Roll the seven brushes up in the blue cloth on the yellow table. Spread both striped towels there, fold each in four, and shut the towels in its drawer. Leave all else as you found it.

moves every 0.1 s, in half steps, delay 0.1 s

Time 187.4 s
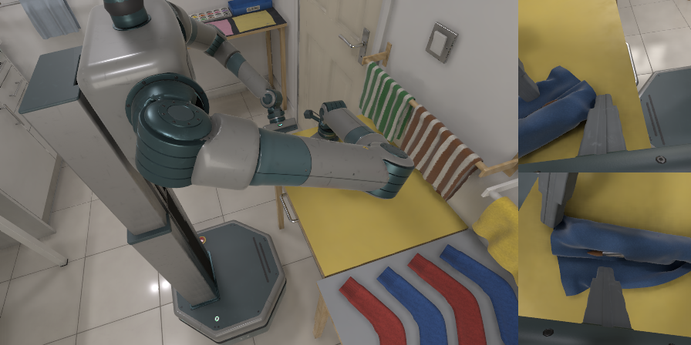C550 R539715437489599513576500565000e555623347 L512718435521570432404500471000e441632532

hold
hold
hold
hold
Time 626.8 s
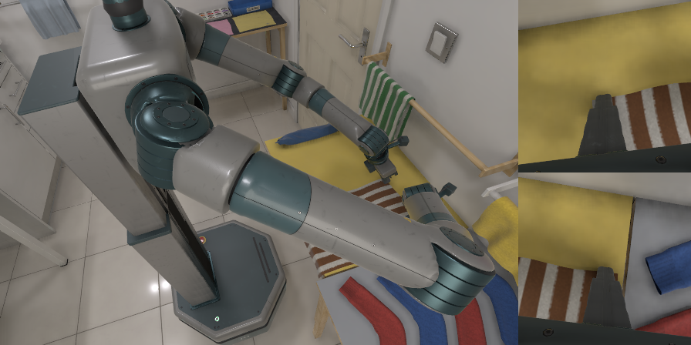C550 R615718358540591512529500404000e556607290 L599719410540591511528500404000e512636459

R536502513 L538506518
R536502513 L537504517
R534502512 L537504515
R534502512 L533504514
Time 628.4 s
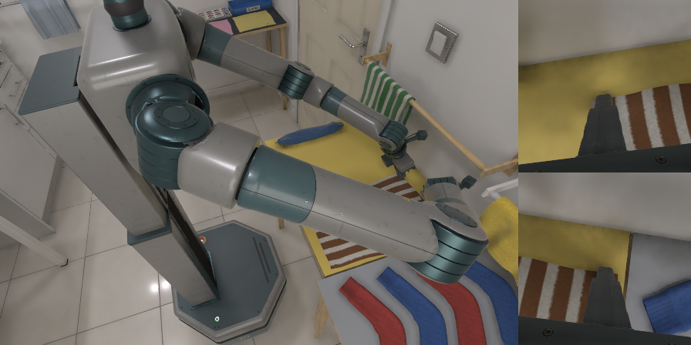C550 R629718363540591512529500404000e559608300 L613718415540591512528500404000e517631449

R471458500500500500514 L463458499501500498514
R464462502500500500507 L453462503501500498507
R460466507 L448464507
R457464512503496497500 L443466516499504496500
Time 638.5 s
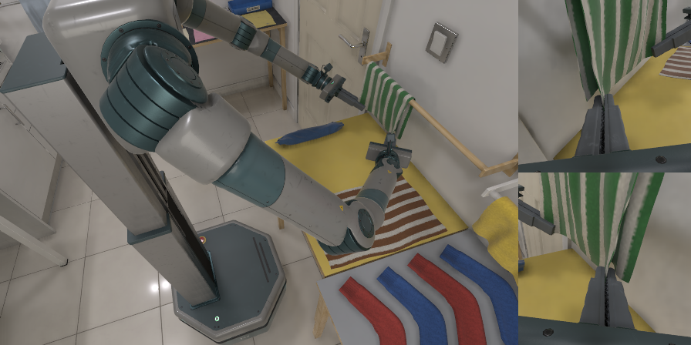C550 R605692442538531587592500460002e531636321 L591694485578531445442500418002e472620514

R501498496500500500500 L500498500
hold
L498496499
hold
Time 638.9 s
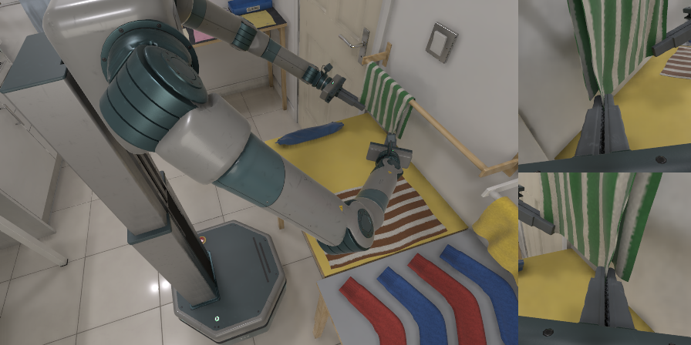C550 R605692441538531587592500460002e531636321 L591694486578531445442500418002e472620514

hold
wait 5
R497496495 L497494497
R489490486 L489490488
R480484475 L480484477499500502500
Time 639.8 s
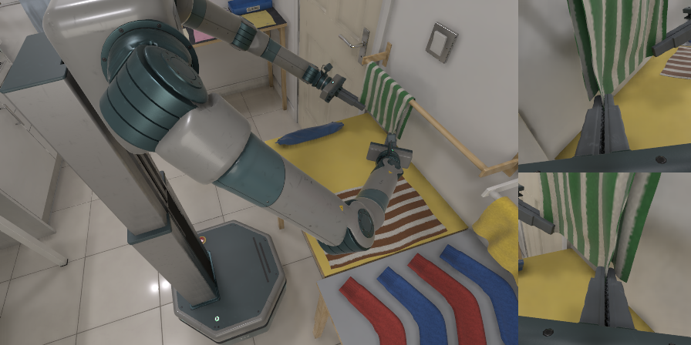C550 R605692441538531587592500460002e531636321 L591694486578531445442501418002e472620514

R471476466496502505500 L469478465498498506500
R462472459495504511500 L462472459498496512500
R455468455492508519500 L453470455498494520500
R445470452489510524500 L446468450496490526500
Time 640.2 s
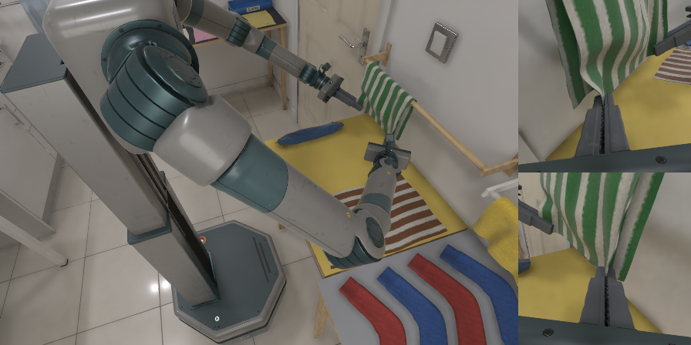C550 R601689437538533586591502459002e533633313 L587691481577533446444498417002e467618519

R438470450485512529500 L438468448497488532500
R431470446484514533500 L431466446495486536500
R423472443481514536500 L422466445494486540500
R415474443480516538500 L414468445494486542500
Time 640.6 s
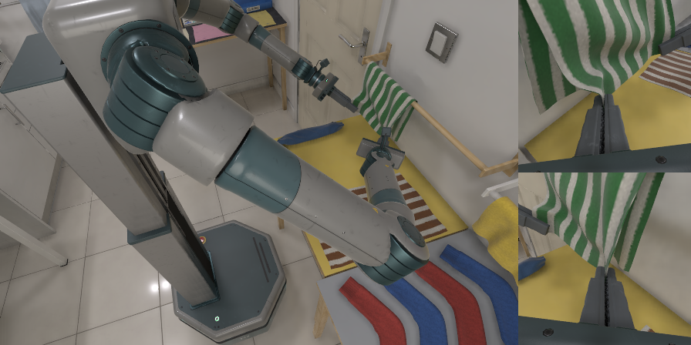C550 R592684429539545581587512452002e544619302 L579686473575545451451487414002e461609528

R408474445480516540500 L407470447493484544500
R401476447477518541500 L400472449494484546500
R394478449477518543500e543412496 L394474451494484548500
R389480454476518545500e538422505 L389476452494484548500
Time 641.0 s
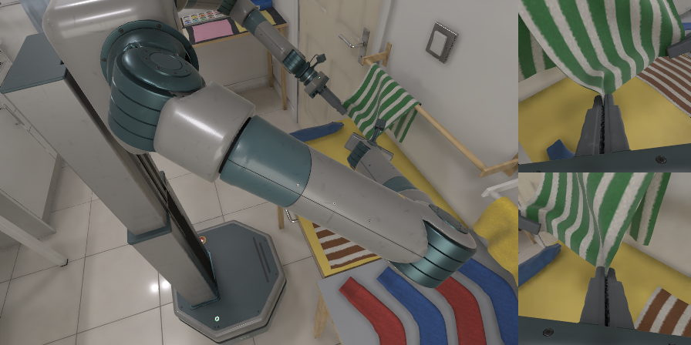C550 R578680421535560572578523442002e552603296 L565681465567559455463474411002e461595535

R386484455476518545500e534432512 L386482457493482550500
R383488458476520545500e528446517 L383486458493482550500
R382490460476520545500e524458524 L382488460495482551500
R381492464476520545500e521466527 L382492462495482551500
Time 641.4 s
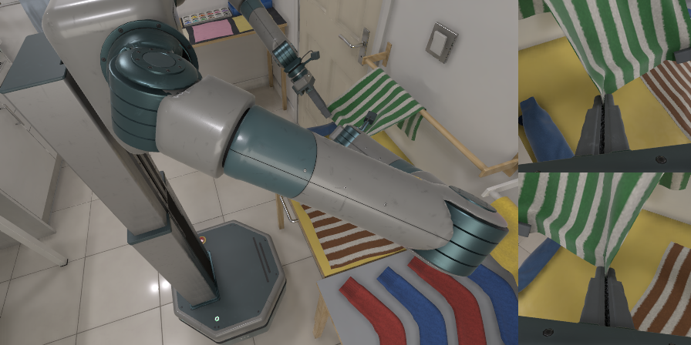C550 R561677414526576560565532431002e556593297 L548678458554573458480463409002e464583539

R383496467476518545500e518476530 L383496465495482551500
R386500470477518543500e515486534 L386500468495482551500
R389504473477518541500e512494535 L390504471494482548500
R393508474478518539500e510500536 L393506474494484546500
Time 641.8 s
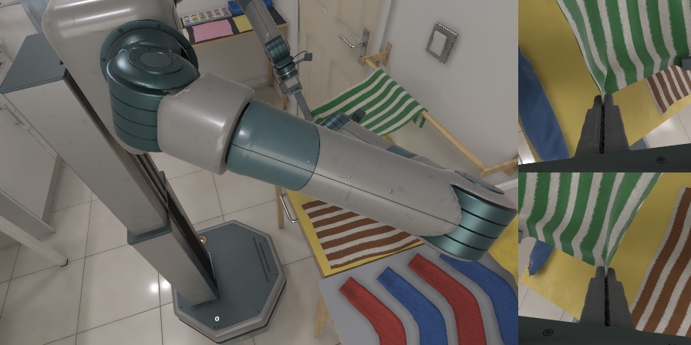C550 R543677409512587548549537421002e559589300 L530677452537584460500457410002e466576540

R397510475480518538500e506504535 L399508476495484544500
R402514479481516536500e505510533 L402512479496484541500
R408516479482514532500 L410514481497486537500
R416518481486512527500 L415516483497488530500
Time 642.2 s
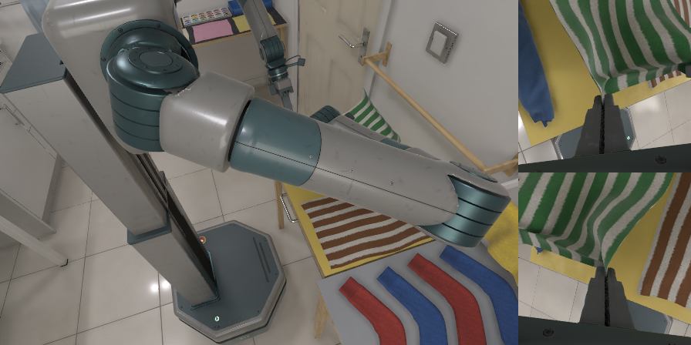C550 R528679406498592538535537414002e560590305 L514679448521589460517456412002e468573539

R424518483488508517500 L426518484
R431518486493506510500 L431520487
R439518486 L439520488501498504500
R447516488e489530507 L448516491
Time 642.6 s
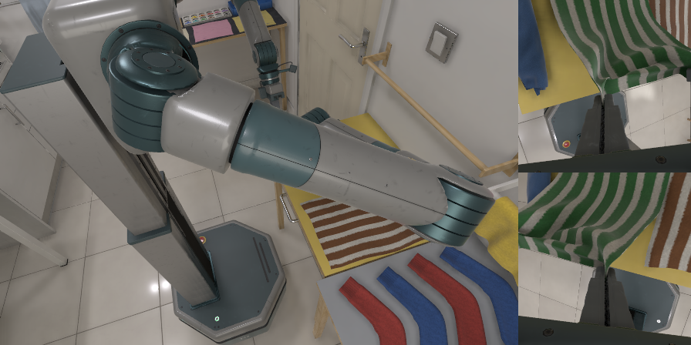C550 R515682403490594533527535410002e558596308 L501682445512590459525457413002e465577540

R463512491 L466512494
hold
hold
hold
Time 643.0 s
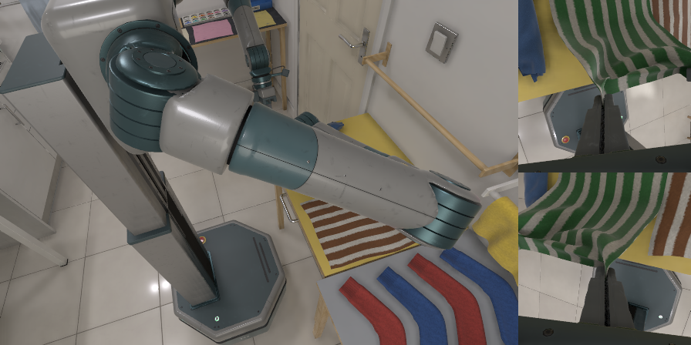C550 R510683402490594533527534410002e557599308 L497683444512590459525457413002e462579540

hold
hold
L501500502
hold
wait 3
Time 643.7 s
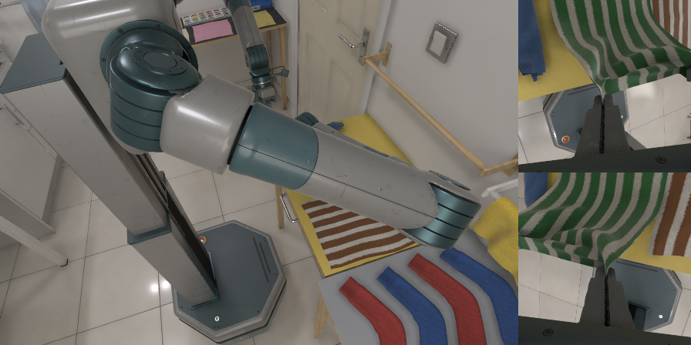C550 R510684402490594533527535410002e557599308 L497684444512590459525457413002e462579540

R491508495500500500500 L492508500502498501500
R480518492 L480518496
R466530490499500502500 L469532493501498502500
R458540487499502504500 L459542490501500504500
R453552488500502506500 L455552491501500504500
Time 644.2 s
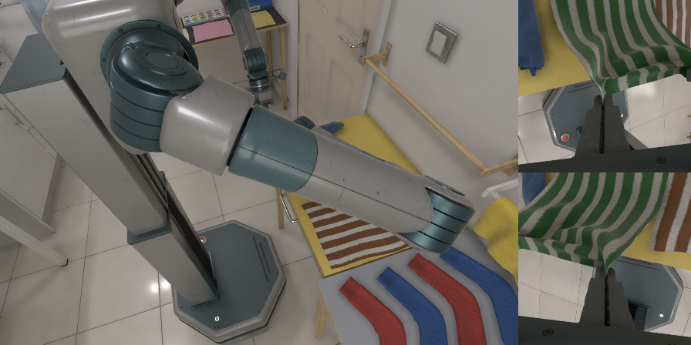C550 R507686401489594533527535410002e556601308 L494686444511590459526457413002e461582540

R451560489500502506500e473548498 L453562490500500506500
R451570489500500506500e470550501 L452572492500500506500
R452576492500500506500e470550503 L454578492500500506500
R457580491500500506500e468550503 L458582494500498506500
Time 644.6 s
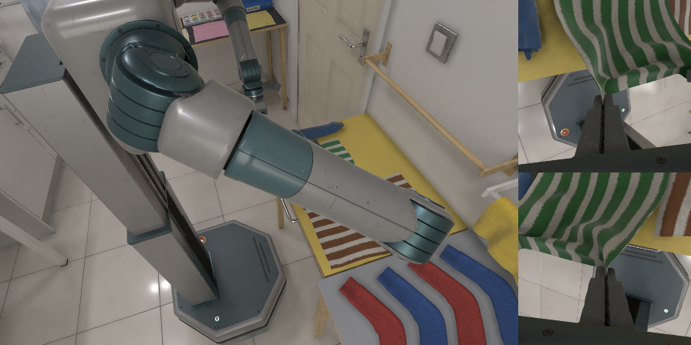C550 R499696399486593533525536410002e552609307 L486696442508590458527458414002e459588539

R462580495500500506500 L464582495498498506500
R466576494500500506500 L468578495498498506500
R472572496500500506500 L474572496e509540478
R476562495 L478562496501500504500e510534480
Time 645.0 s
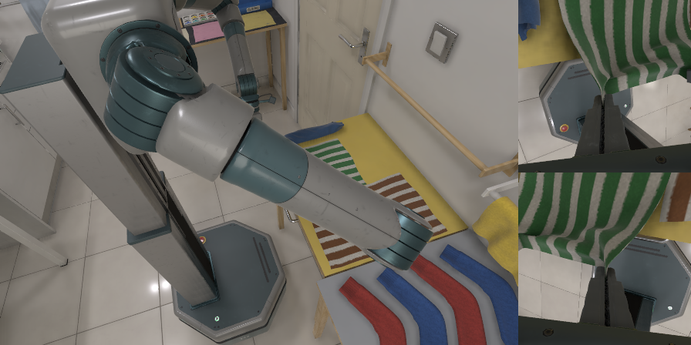C550 R493708398482593533524537410002e547616307 L480708441505590457529457414002e458596536

R481552494501502504515 L482552497501500504515e512528483
R490534493499502502508 L489534501501500502508
R494516492 L493518504500500500509
R499504489500500500509 L493506508500500500500
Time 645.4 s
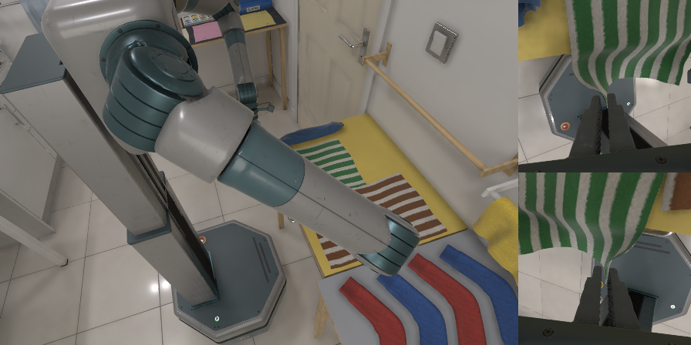C550 R491716397480592533522537410010e543621307 L478716441503590457530458414010e459601533

R500498487500500500518 L495500511500500500509
R500496487 L493496510
R500496487 L495496509
L494496507
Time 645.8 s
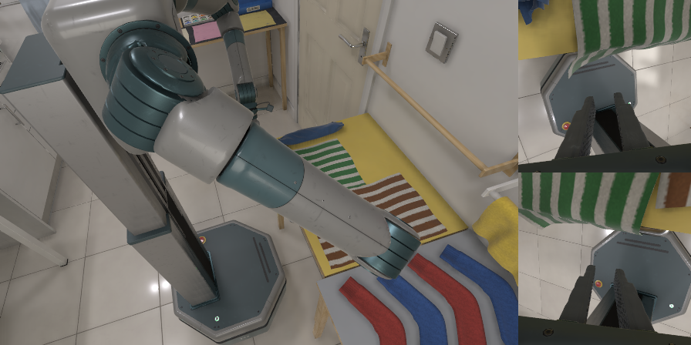C550 R491716396480592533522537410028e543621305 L477716442503590457530458414028e458601534

R500498494
hold
hold
hold
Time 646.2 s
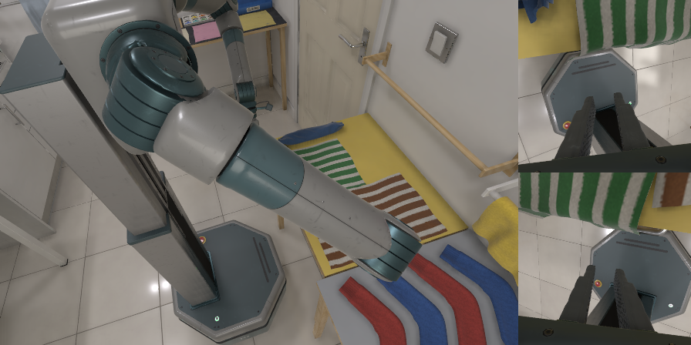C550 R491715395480592533522537410028e543621304 L476716443503590457530458414028e457600535

hold
hold
L501500498
hold
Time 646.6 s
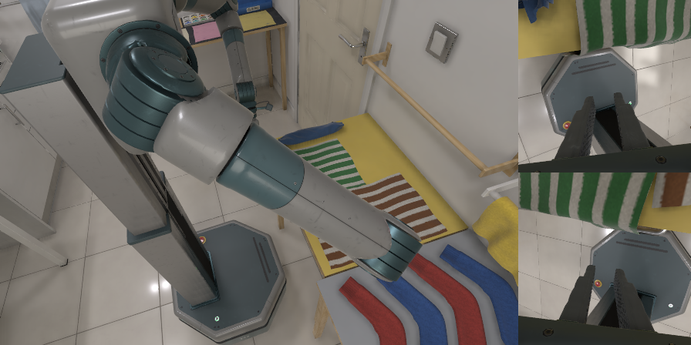C550 R491715395480592533522537410028e543621304 L476716443503590457530458414028e457600535

hold
L499500498
hold
hold
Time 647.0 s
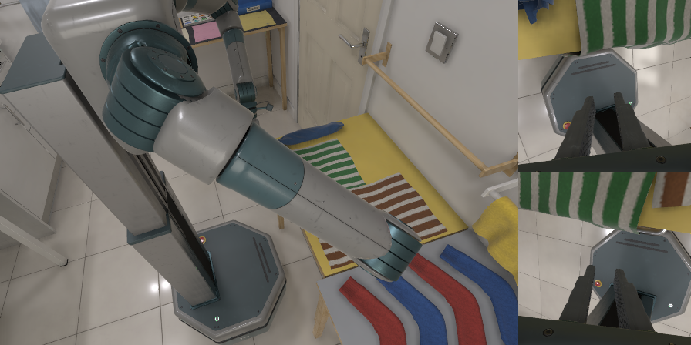C550 R491715395480592533522537410028e543621304 L477716443503590457530458414028e457600534

L499498498
R500490492499500498500 L496490505502500499500
R502476480496500493500 L491476516509500497500
R505460468493500489500e510480486 L488460526514500496500
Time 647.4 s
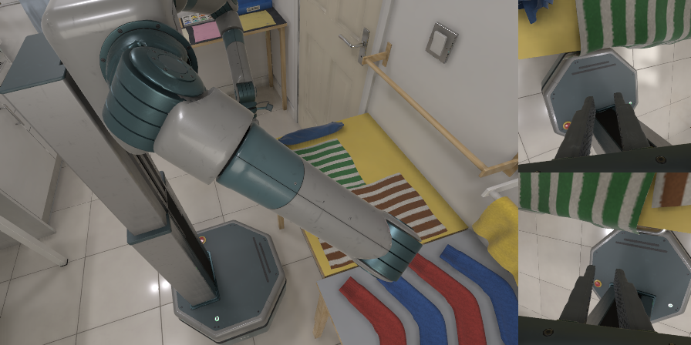C550 R491715394480592533523537410028e543621304 L476715443503590457530458414028e457600534

R506450466491500487500e516476490 L487448529516500494500
R509442469491498487500 L491442529518500495500
R511440476491498487500 L498440527518500495500
R516438482491498489500 L508438523518502495500e502468513
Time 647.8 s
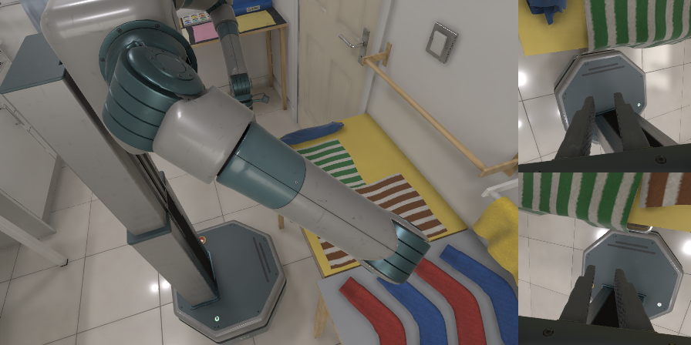C550 R492707390486595529525531408028e544618302 L475708448505594465529465411028e453596538

R523438486489500488500 L513438521518502495500e512468510
R527444494491500489503 L522444517516500494503
R535452500493500488500 L531452514514500496500
R545462509495500488493 L546460514512500495493
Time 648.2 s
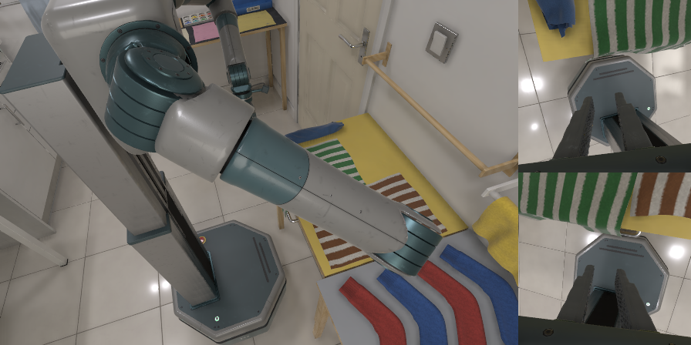C550 R496698388492597524527525407031e548614304 L477699451508596474528473408031e453592540

R558468515497502489500e529462523 L559466513511500493500
R571472521496502486500 L573472514511498491500
R585476523496502484500 L586476513512498489500
R594482528496502484495 L598482513512498489495e557484484
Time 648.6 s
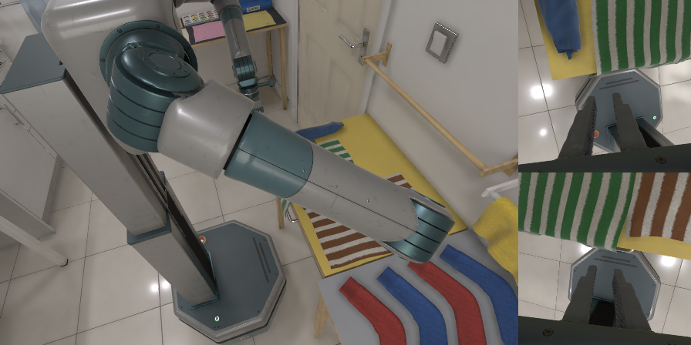C550 R505693391499598522528522407024e552609307 L486694454512597480527477406024e457589539

R605486532497502482500 L609486514512498487500e566486476
R613492534495502482496 L619492515515498486496e571488473
R619498536496502480500 L625498515515498486500e572494468
R623504537496502480497 L629504516517498484497e571500465
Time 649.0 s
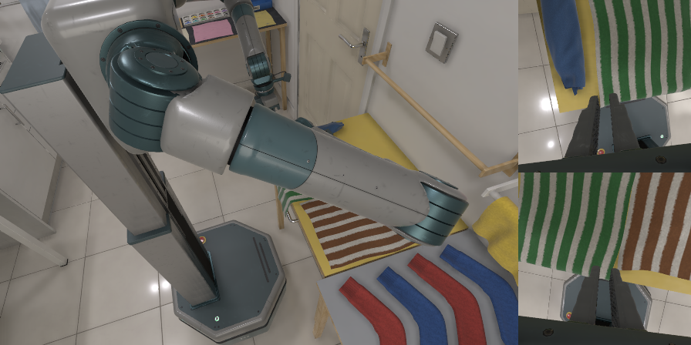C550 R522692396508598520529517406015e556603311 L503692456518597487527482405015e466586537

R624510538496502478500 L631508516517498484500e570504461
R626514538496502478497 L631512516517496484497e569506458
R626518538496502478500 L633516515515496484500e568508456
R624522538496502478500 L629522516515496484500e564512454
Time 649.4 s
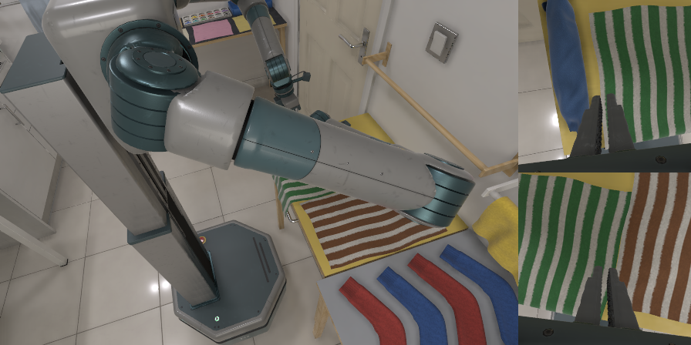C550 R541694402519597517530511405009e559598317 L524694459526597495527488404009e477587531

R619524536496502478500 L624526517515498484500e561516451
R611528533496502480500 L616528516515498486500e557520450
R603530531496502480500 L608530516515498486500e550522450
R594532528497502482492 L598530515512498487492e544526453
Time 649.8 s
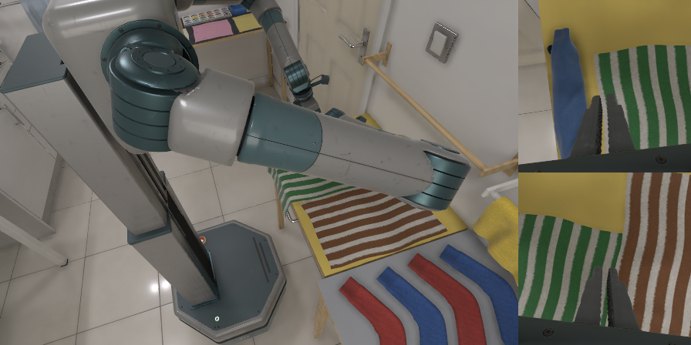C550 R560698408529594515530506405009e560597323 L543698462533594503528494404009e486589524

R584532525497502482500 L588532514512498487500e539526455
R573532520498502485500 L575532514512498489500
R561532518498502487500 L563532513509498490500
R547526512 L547524510507500492500
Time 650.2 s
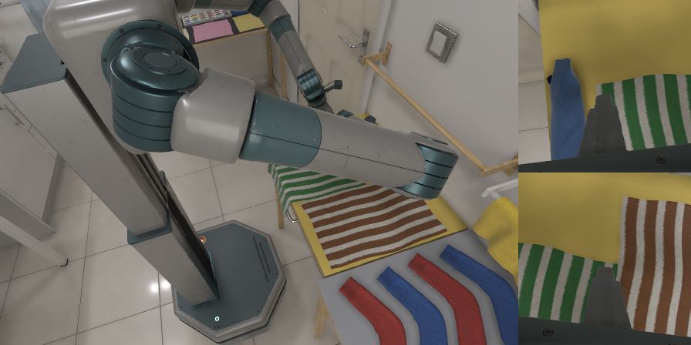C550 R573703413537592513529502404000e559599330 L557704465538592510528498404000e493592517

L528514504
L512504502503500497500
R502500499501500498500
R501498498
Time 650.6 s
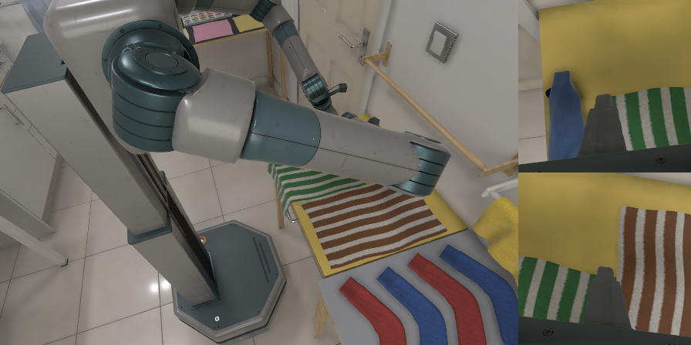C550 R578706414540591512528500404000e558602333 L562706466541591512529500404000e495595514

hold
hold
R499510498 L501512498
R497524497e493512510 L502524499
R495540494e488522513 L505540497
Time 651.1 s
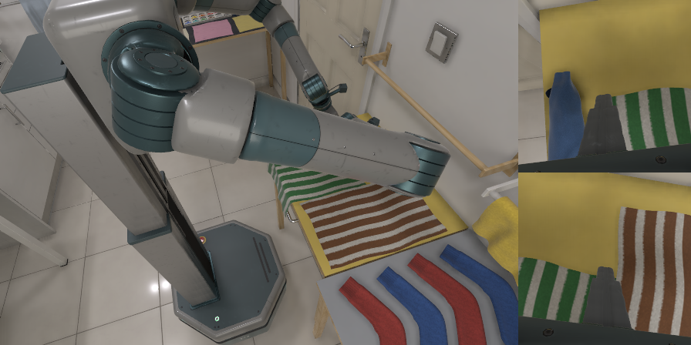C550 R578706414540591512528500404000e558602333 L562707466541590512529500404000e495595514

R496550493e485528514 L507548498
R495550494 L505550497
R497544495 L505544497
R497528497 L502530499
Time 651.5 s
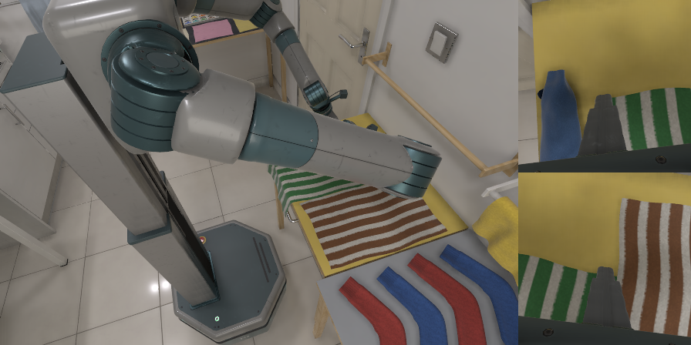C550 R578714413540591512528500404000e556605334 L563714466541591512529500404000e495600511

R497516497
hold
hold
hold
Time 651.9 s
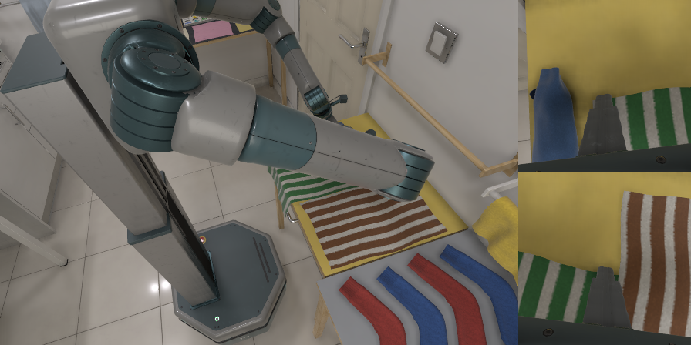C550 R578717413540591512528500404000e554608335 L564718466541591512529500404000e495603509

hold
L499500498
R499500498 L499502498
R499502498 L499504498
R499504498 L498506499
R498504499 L498508499
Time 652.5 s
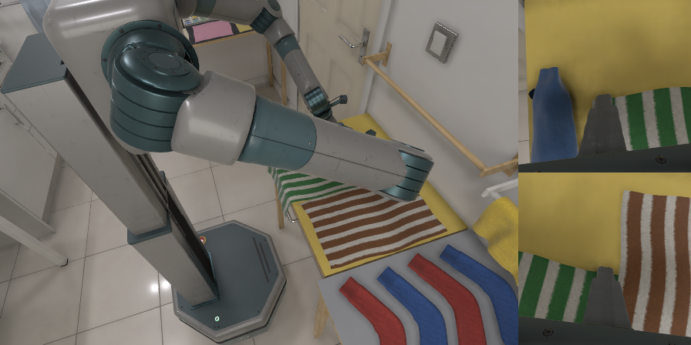C550 R578718413540591512528500404000e554608335 L564718466541591512529500404000e495603509

R498504499 L498508499
R499504502 L500510500
R505506504 L505510504
R512508508 L510508507
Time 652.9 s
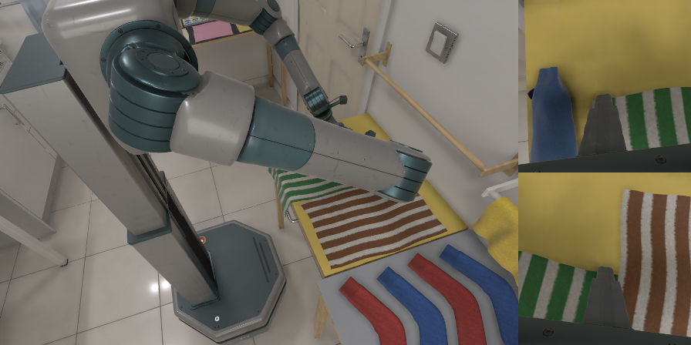C550 R578718413540591512528500404000e554609335 L564719466541590512529500404000e495603508

R517508512 L516506511
R521506513 L521506515
R525504514 L522506517
R529504515 L524506516
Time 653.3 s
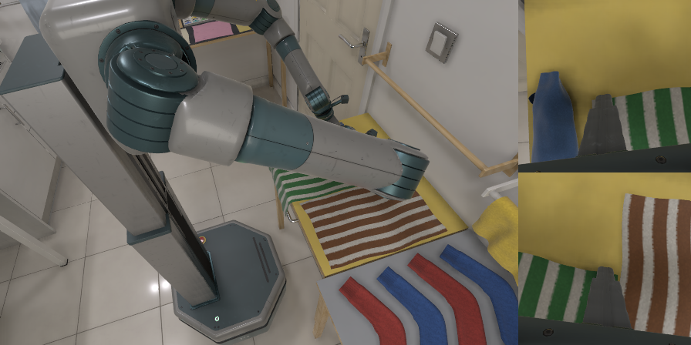C550 R580718414540591512528500404000e554609337 L566719467541590512529500404000e495603508

R531504514 L528506517
R533502514 L530506517
R536502513 L532504518
R540502514 L535504517
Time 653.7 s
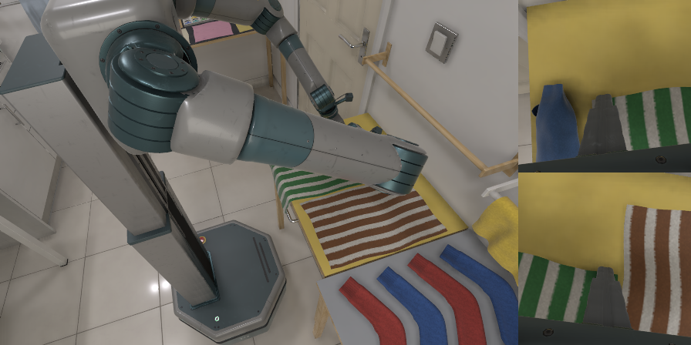C550 R584718417540591512528500404000e554608339 L570719469541590512529500404000e497603507

R540502514 L537504515
R542502515 L537504515
R542502513 L539506516
R544502513 L540506514
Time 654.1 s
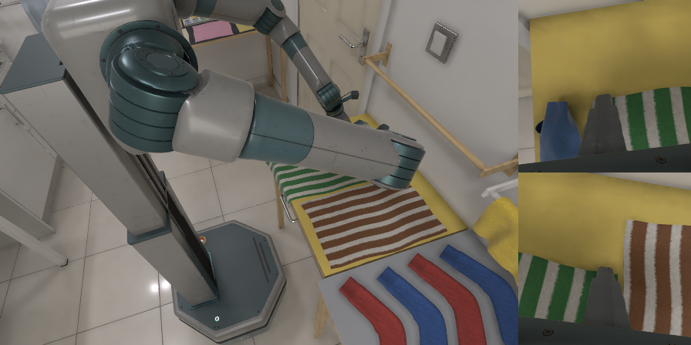C550 R590718419540591512528500404000e553608342 L576719472541591512529500404000e499602505

R544502513 L540504514
R542502513 L540504514
R543502511 L540504514
R541504510 L538504513
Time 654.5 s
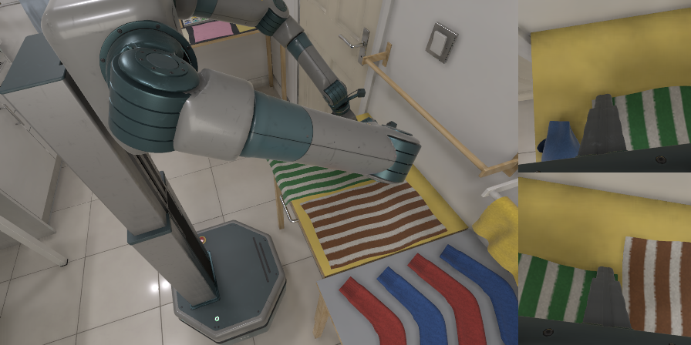C550 R597718422540591512528500404000e553608346 L582719474541591512529500404000e501602502

R539502510 L536504511
R537502509 L534504510
R536502507 L531504509
R531502507 L529504509
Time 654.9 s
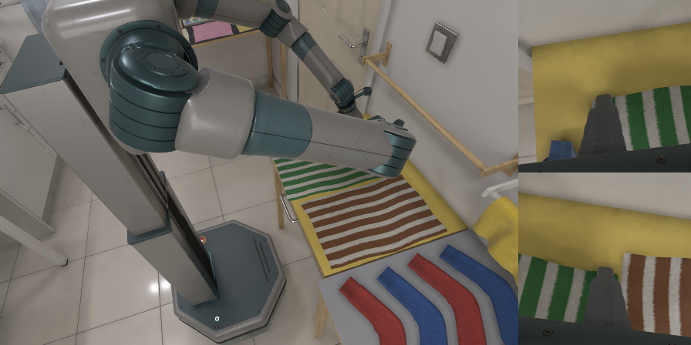C550 R603718423540591512528500404000e552608350 L588719476541591512529500404000e504602499

R527504506 L527504508
R525504506 L523504507
R522502504 L521504506
R518502503 L515504505
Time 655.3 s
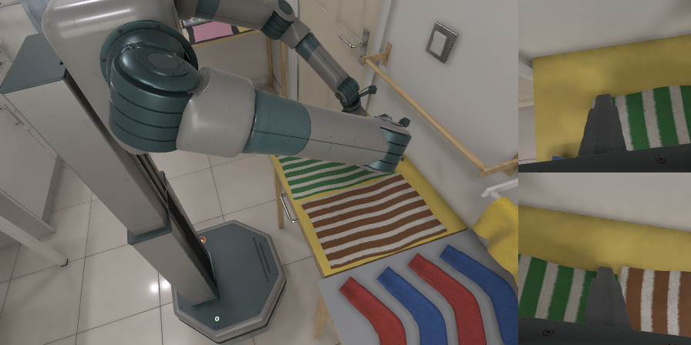C550 R608718425540591512528500404000e551609353 L593719477541591512529500404000e505603496

hold
hold
hold
hold
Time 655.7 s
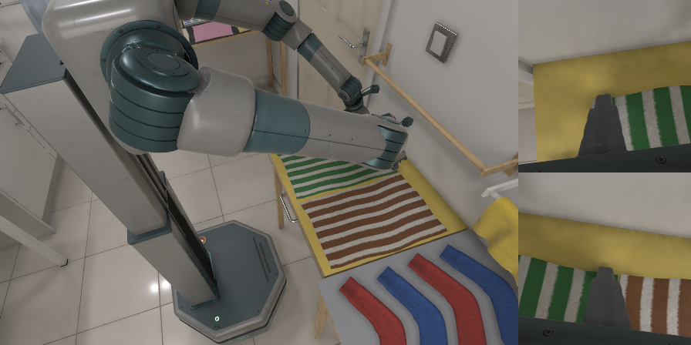C550 R610718425540591512528500404000e550609355 L595719478541590512529500404000e506603494

R491486495 L494490498
R481470492 L490476497
R469462491 L490472497
R455464491499500502500 L493474496501500498514
R443470487499500504500 L492484498501500498507
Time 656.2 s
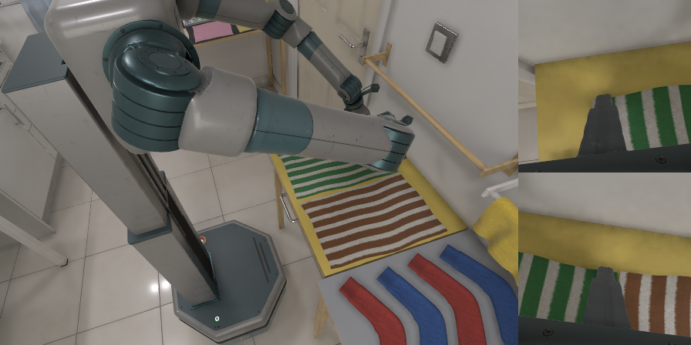C550 R608716425540591512528500404000e552607351 L594717478541590512529500404000e506601496

R433474486498500508514e514482473 L494490498
R425476486498500508507e514482473 L496492499501500498496
R417476490497500510508e513482477 L498492499501500498506
R407476489497500510500e511488476 L498492501501500496500
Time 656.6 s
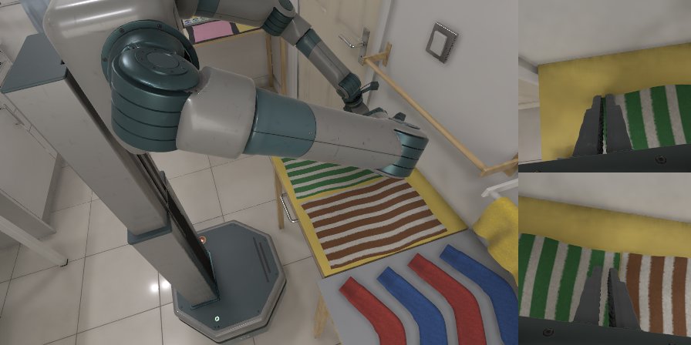C550 R599711423538592511528500404004e555604346 L594715478541590513529500404007e505600498

R400474493497500511503e508490480 L498490501501500496504
R392476492497500511500e505494485 L498490501501500496500
R384476496496500513500e503496490 L498490501501500496504
R379476501496500513500 L497490503501500496500
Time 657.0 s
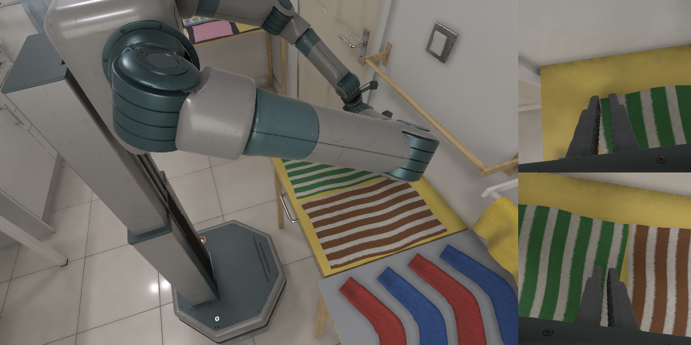C550 R585708422533594510528500404008e557602341 L594714478543589513529500404014e505600499

R374478504496500513505 L495492503501500496503
R370480509496500513500e493508515 L494492505501500496500
R367482512496500513500e491510524 L495492503501500496503
R363484517496500513500e488512534 L495492503501500496500
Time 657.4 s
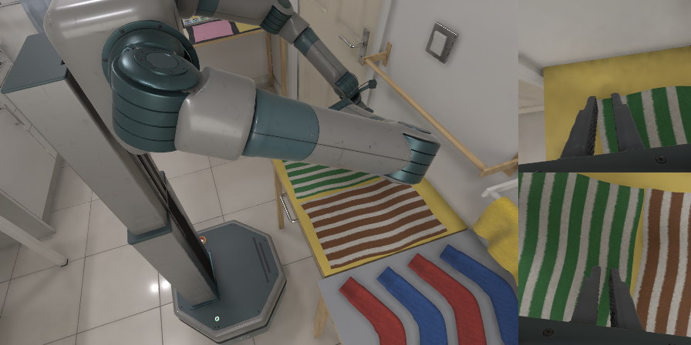C550 R566705422527596508528500404013e557602341 L593713479545588514529500404021e504600501

R362486521496500513505e483518541 L497492503501500496500
R365490526496500513500 L497492503501500496500
R367492531495500515500 L498492501501500496504
R370494536495500515500
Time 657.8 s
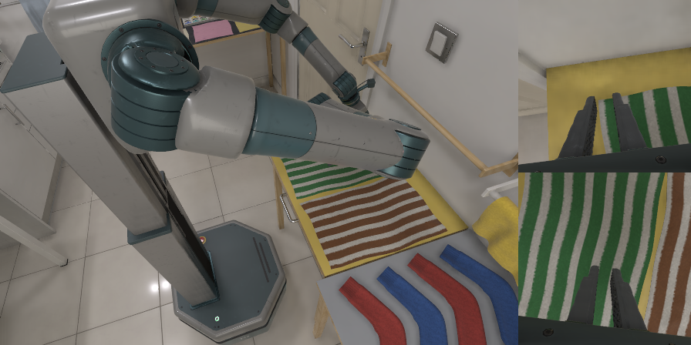C550 R545702425520598506528500404018e554605346 L593712479546587514529500404024e503600502

R373498541496500513504e467528567 L496494501
R379500547496498513500
R384504551497500511500
R395506556497500511500
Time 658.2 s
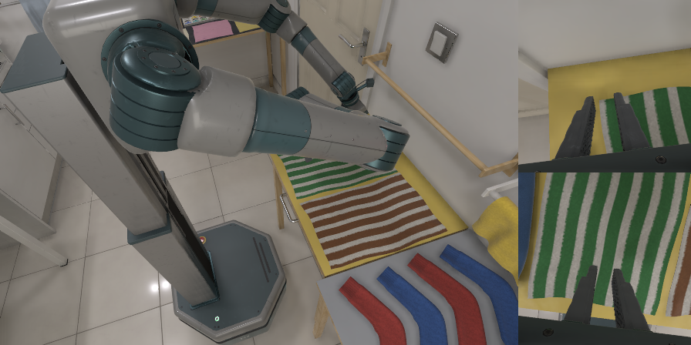C550 R523702432512599504529500404022e548611358 L593711480547587514529500404028e502600503

R405510559497500511503
R417512561497500511500
R427514562497500510500e452518569
R439516563498500508500e455514566
